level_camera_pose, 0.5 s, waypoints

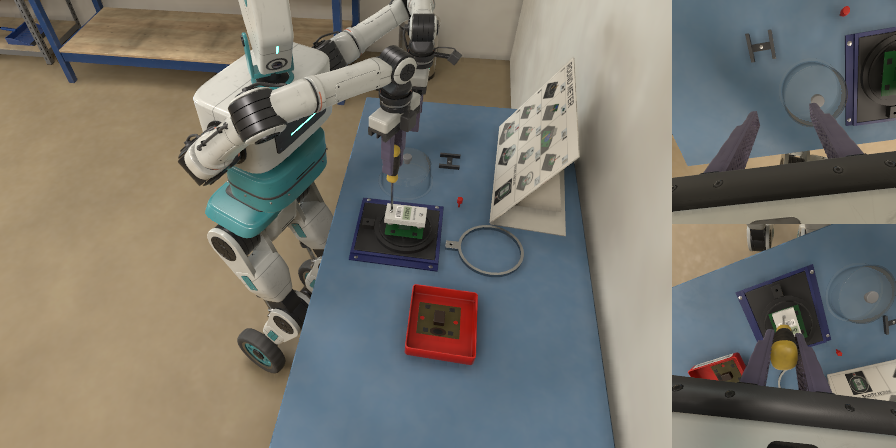R 93 818 909, 0 100 0, 63 0 78, 29. L 177 876 1161, 0 100 0, -21 0 -98, 73. Base. Camera 1057, -4 75 67, 100 5 0
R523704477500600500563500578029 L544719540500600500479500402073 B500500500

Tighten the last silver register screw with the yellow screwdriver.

R523704477500600500456500590000
